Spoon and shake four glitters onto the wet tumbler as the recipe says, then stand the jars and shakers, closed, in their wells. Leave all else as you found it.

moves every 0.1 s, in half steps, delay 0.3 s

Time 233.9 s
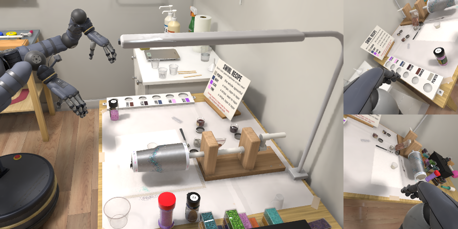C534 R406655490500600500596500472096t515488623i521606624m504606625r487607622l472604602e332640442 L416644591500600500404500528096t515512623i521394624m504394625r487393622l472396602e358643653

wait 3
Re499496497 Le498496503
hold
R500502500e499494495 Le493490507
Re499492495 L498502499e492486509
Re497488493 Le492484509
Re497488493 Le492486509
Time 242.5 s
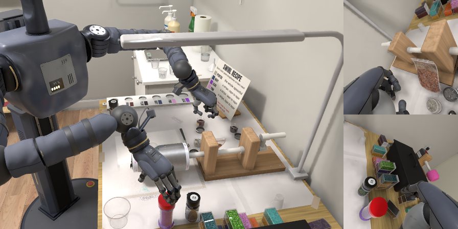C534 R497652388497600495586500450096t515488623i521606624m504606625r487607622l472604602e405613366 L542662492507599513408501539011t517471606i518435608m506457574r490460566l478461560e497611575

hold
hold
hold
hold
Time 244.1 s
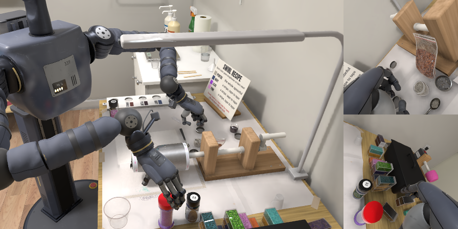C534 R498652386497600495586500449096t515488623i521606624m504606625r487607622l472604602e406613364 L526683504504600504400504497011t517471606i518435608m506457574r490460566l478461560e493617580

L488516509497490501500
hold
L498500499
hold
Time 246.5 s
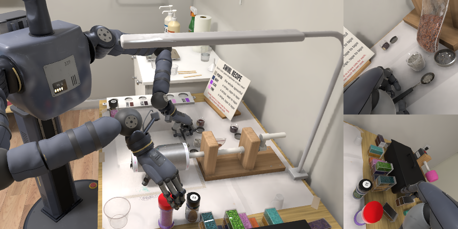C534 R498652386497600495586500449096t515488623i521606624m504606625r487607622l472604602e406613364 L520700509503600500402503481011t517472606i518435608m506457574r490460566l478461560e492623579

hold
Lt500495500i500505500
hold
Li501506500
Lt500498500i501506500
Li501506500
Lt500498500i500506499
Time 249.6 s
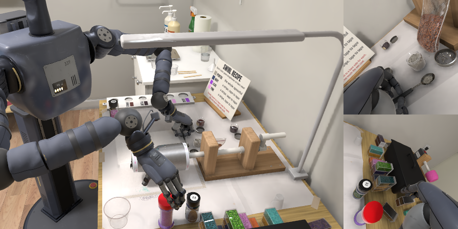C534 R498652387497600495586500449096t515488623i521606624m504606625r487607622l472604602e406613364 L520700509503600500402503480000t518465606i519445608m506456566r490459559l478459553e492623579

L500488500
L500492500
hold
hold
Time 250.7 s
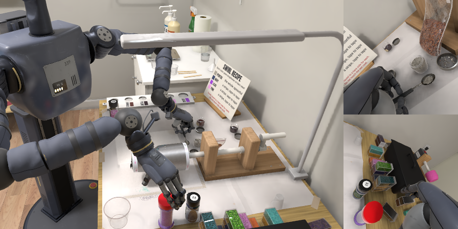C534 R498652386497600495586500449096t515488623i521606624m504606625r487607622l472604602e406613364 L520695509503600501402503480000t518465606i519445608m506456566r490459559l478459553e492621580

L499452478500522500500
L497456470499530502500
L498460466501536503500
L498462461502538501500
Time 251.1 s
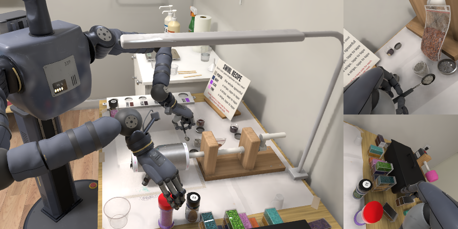C534 R498652386497600495586500449096t515488623i521606624m504606625r487607622l472604602e406613364 L520686506504600501401504489000t518465606i519445608m506456566r490459559l478459553e492618581

L498462461500540500500
L498462461499540502500
L497462463499538502500
L499462464500538500500
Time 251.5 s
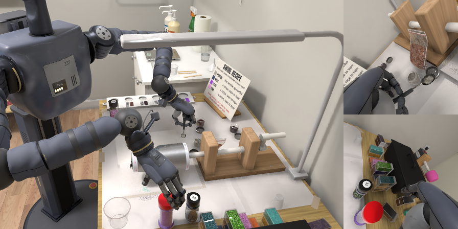C534 R498652387497600495586500449096t515488623i521606624m504606625r487607622l472604602e406613364 L519679499503600501401503514000t518465606i519445608m506456566r490459559l478459553e492614582

L500462462500538500500
L498462461500538500500
L495466459501538498500e512488488
L489468456502538497500
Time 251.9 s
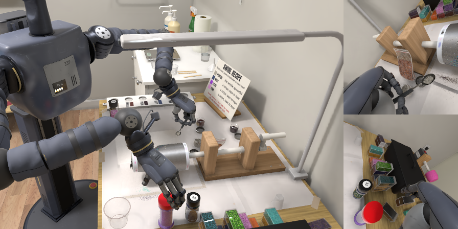C534 R498652387497600495586500449096t515488623i521606624m504606625r487607622l472604602e406613364 L519670491503600500409502542000t518465606i519445608m506456566r490459559l478459553e493612582

L484474450504538493500
L477478446507536488500
L473480444508534486500
L473482441507534485500
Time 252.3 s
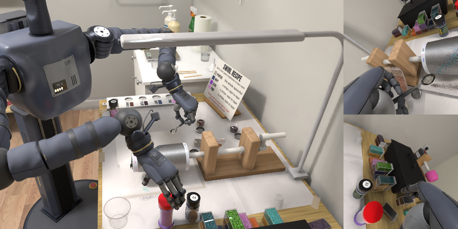C534 R498652387497600495586500449096t515488623i521606624m504606625r487607622l472604602e406613364 L518663481505600501425503567000t518465606i519445608m506456566r490459559l478459553e496611578

L472484443508534484500
L470484442508534484500
L470482442507534485500
L473482441507534485500e524494442
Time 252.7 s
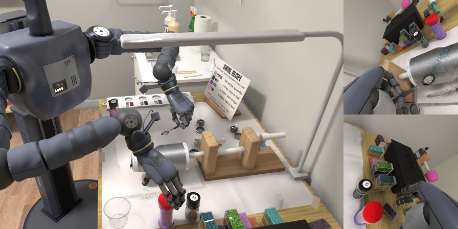C534 R498652386497600495586500449096t515488623i521606624m504606625r487607622l472604602e406613364 L512658467518598505449505586000t518465606i519445608m506456566r490459559l478459553e503614566

L473484444509534485500
L472484443508534484500
L472484446507534485500
L475484452506532487500
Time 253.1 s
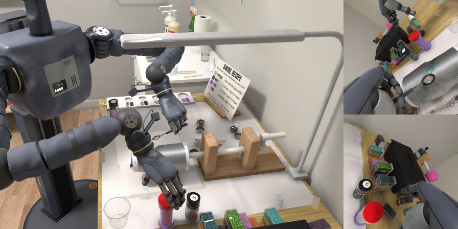C534 R498652386497600495586500449096t515488623i521606624m504606625r487607622l472604602e406613364 L506655456529596504471505595000t518465606i519445608m506456566r490459559l478459553e508613553

L481488462506524490500
L489492477504514493500
L495496490
L497500498500502500500
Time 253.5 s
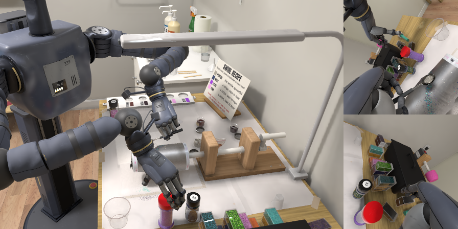C534 R498652386497600495586500449096t515488623i521606624m504606625r487607622l472604602e406613364 L501652445540592501495501600000t518465606i519445608m506456566r490459559l478459553e511612542

hold
hold
hold
L497498501499500495500
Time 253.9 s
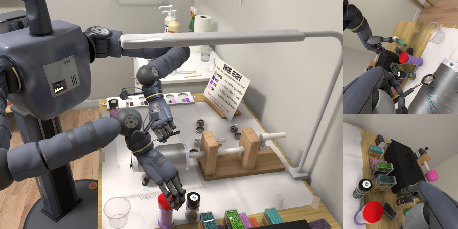C534 R498652386497600495586500449096t515488623i521606624m504606625r487607622l472604602e406613364 L500651442542591501500499600000t518465606i519445608m506456566r490459559l478459553e511612540

L496496500499500490500
L493494500502500482500
L488490500501500475500
L486488501499500471500
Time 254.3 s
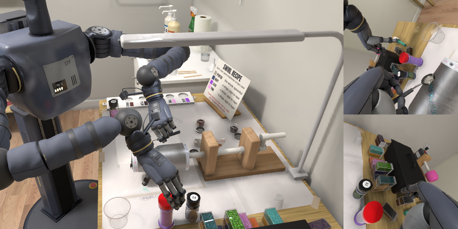C534 R498652386497600495586500449096t515488623i521606624m504606625r487607622l472604602e406613364 L500651442545590500500500600000t518465606i519445608m506456566r490459559l478459553e511612540

L492490502499500471500
L502490504500500477500
L515490507500500481500
L528492508499500486500
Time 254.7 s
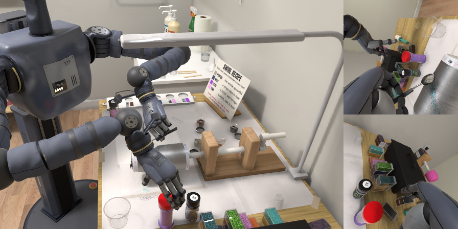C534 R498652386497600495586500449096t515488623i521606624m504606625r487607622l472604602e406613364 L498648443563578500500500600000t518465606i519445608m506456566r490459559l478459553e512612534

L537494509500500488500e502486524
L541492509501500491500
L541492509501500491500
L541492509499500490500
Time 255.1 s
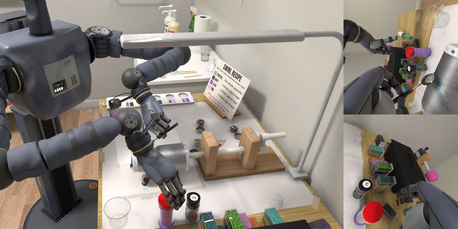C534 R498652386497600495586500449096t515488623i521606624m504606625r487607622l472604602e406613364 L504646444571570500500500600000t518465606i519445608m506456566r490459559l478459553e512611537

L539494510499500490500
L539494510501500491500
L540492511501500491500
L539492510499500490500
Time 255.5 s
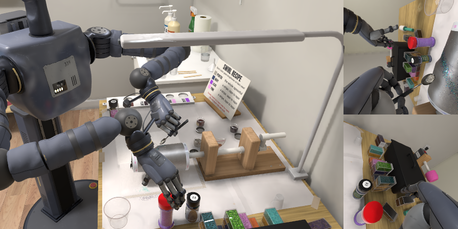C534 R498652386497600495586500449096t515488623i521606624m504606625r487607622l472604602e406613364 L512644446576565500500500600000t518465606i519445608m506456566r490459559l478459553e511609543

L535494507499500490500
L518496504499500490500
L502496501501502491500
L482496498501500491500
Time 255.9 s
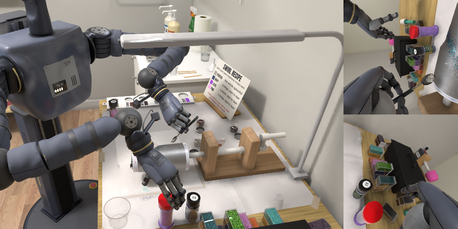C534 R498652386497600495586500449096t515488623i521606624m504606625r487607622l472604602e406613364 L521642448580560500500500600000t518465606i519445608m506456566r490459559l478459553e510609547

L468498495501500491500
L462500493500500493500t499498499i501505497
L462500493500500493500
L462500493500500493500
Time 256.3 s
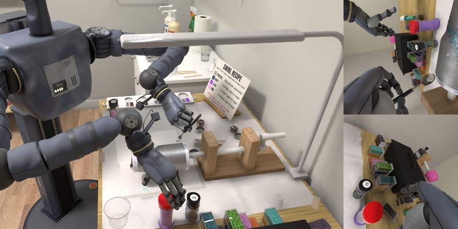C534 R498652387497600495586500449096t515488623i521606624m504606625r487607622l472604602e406613364 L520641448584554500500500600000t518465606i519445608m506456566r490459559l478459553e511610545

L462500493501500491500e505504465
L459500494501500491500
L461500495500500493500
L462500493500500493500
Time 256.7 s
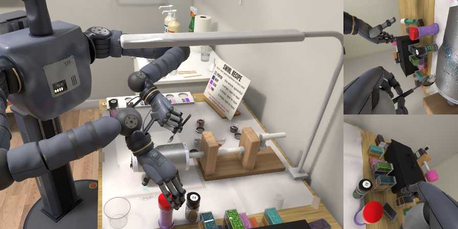C534 R498652386497600495586500449096t515488623i521606624m504606625r487607622l472604602e406613364 L511641446587549500500500600000t517466606i519446608m506456566r490459559l478459553e512612538

L462500493501500491500
L462500493501498491500
L462500493500500493500
L462500493500500493500
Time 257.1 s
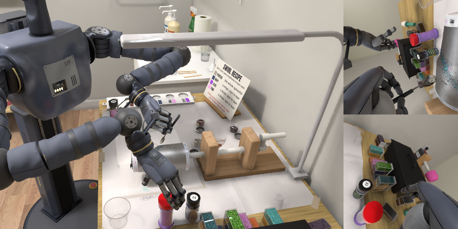C534 R498652387497600495586500449096t515488623i521606624m504606625r487607622l472604602e406613364 L504641445590544499500500600000t517466606i519446608m506456566r490459559l478459553e512614530

L464500494500500493500
L465500495501500491500e493504454
L472500497502500489500
L485498498499500486500
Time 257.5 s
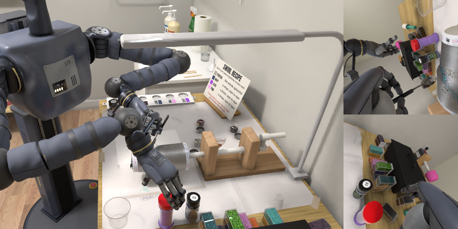C534 R498652386497600495586500449096t515488623i521606624m504606625r487607622l472604602e406613364 L495641444592539500500500600000t517466606i519446608m506456566r490459559l478459553e510617520

L499498502500500484500
L512496507500500481500
L518496509499498478500
L521496508500498477500
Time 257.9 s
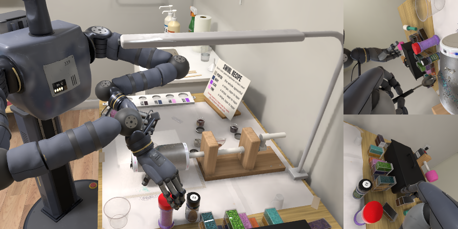C534 R498652386497600495586500449096t515488623i521606624m504606625r487607622l472604602e406613364 L491641443595530499501500600000t517466606i519446608m506456566r490459559l478459553e509617513

L520496505500500477500
L522496506499500478500
L521498508501500479500
L521498508502500478500
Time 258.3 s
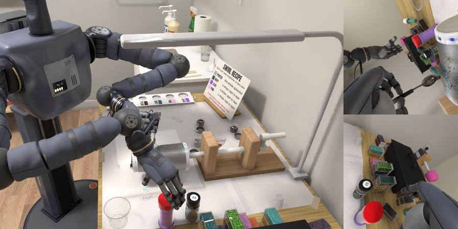C534 R498652386497600495586500449096t515488623i521606624m504606625r487607622l472604602e406613364 L495639445599513500500500600000t517466606i519446608m506456566r490459559l478459553e510616515

L521496508500500477500e501512522
L519496507499500478500e500524531
L519498507500500481500e499524532
L514498504499500486500e499520525
